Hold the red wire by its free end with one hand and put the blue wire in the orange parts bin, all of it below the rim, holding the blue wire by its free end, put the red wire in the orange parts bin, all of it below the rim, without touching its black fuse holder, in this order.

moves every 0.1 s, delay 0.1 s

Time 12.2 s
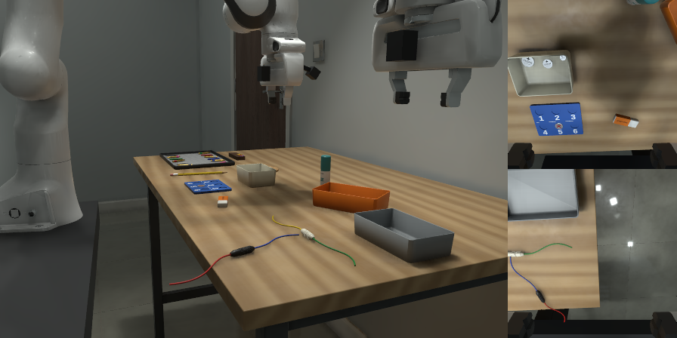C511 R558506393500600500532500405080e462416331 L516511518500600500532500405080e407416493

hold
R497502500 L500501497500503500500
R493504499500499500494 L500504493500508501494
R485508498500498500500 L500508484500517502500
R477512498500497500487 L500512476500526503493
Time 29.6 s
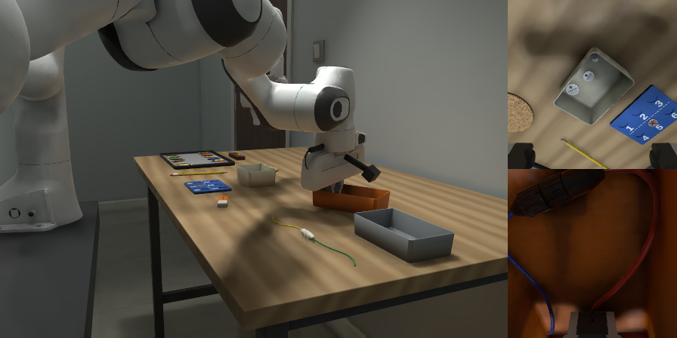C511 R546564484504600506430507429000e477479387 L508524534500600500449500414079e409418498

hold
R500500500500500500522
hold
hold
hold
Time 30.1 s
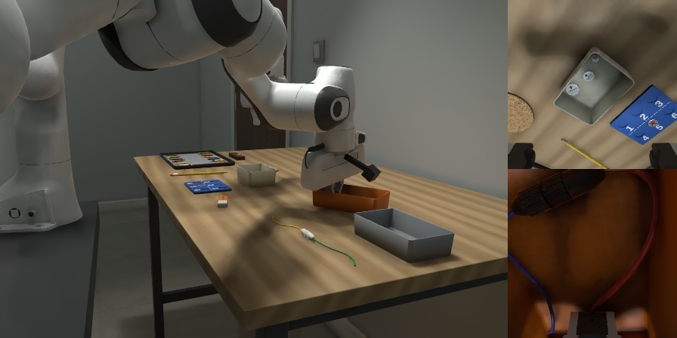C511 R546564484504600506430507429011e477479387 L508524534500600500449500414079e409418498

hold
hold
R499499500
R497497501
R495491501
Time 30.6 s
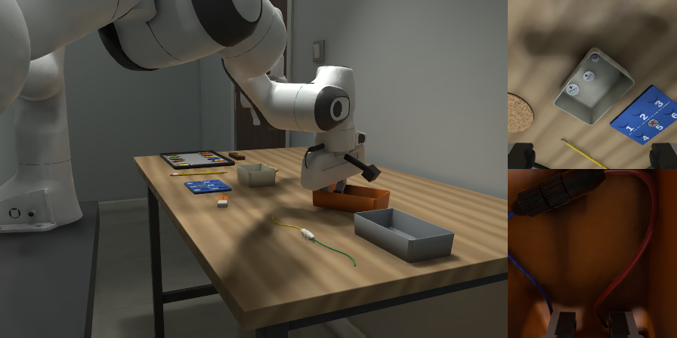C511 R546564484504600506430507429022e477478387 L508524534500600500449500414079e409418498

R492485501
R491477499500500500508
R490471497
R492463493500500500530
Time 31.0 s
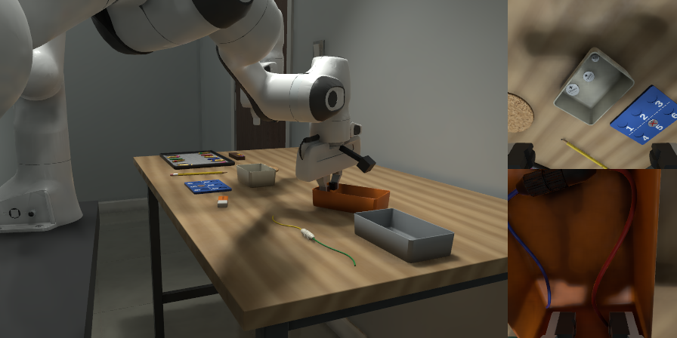C511 R542557484504600506430507429022e475472387 L508524534500600500449500414079e409418498

R492459490
R493458489499500500540
R493460489499500500522
R494467491499501500510
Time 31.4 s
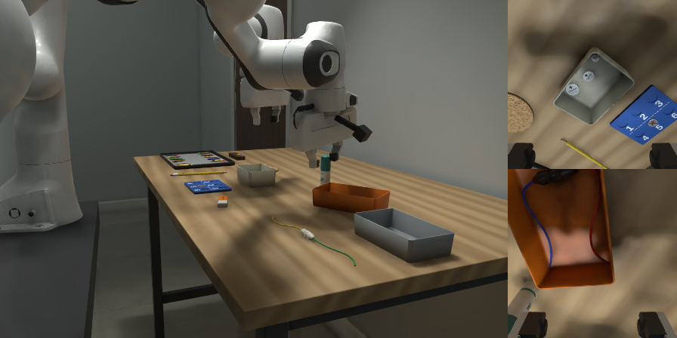C511 R539540480504600507430508429070e470457382 L508524534500600500449500414079e409418498

R496477494
R497489497
hold
R500499500
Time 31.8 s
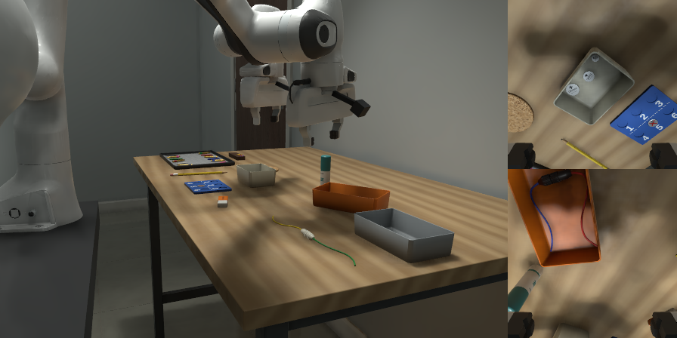C511 R537529477504600506430507429080e468449379 L508524534500600500449500414079e409418498

hold
hold
hold
hold
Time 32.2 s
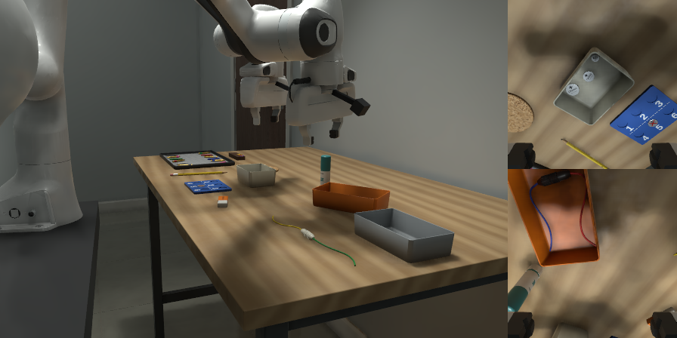C511 R537529477504600506430507429080e468449379 L508524534500600500449500414079e409418498

hold
hold
hold
hold
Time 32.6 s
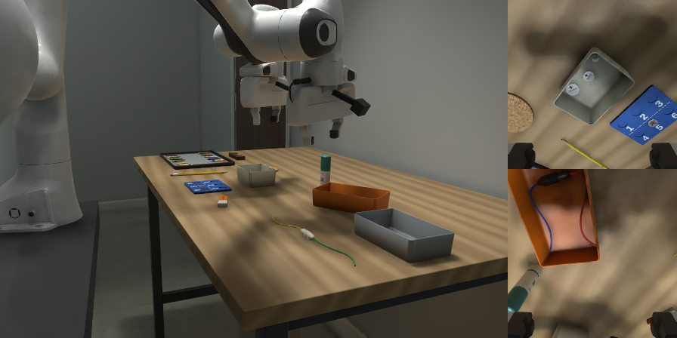C511 R537529477504600506430507429080e468449379 L508524534500600500449500414079e409418498

hold
hold
hold
hold
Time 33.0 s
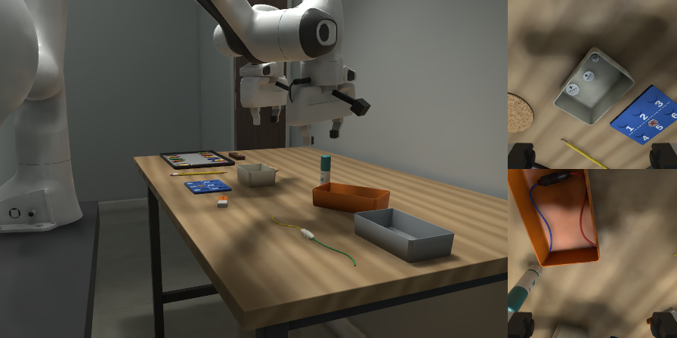C511 R537529477504600506430507429080e468449379 L508524534500600500449500414079e409418498

done
